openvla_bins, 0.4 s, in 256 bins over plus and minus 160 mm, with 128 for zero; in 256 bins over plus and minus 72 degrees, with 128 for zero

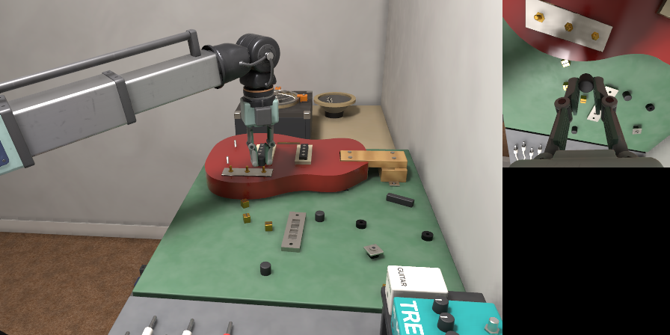R 22 -23 977, 5 90 44, 98 -13 15, 19. Base. Camera 526, -5 -90 -44

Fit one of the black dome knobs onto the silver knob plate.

131 110 153 128 128 128 1 128 128 128
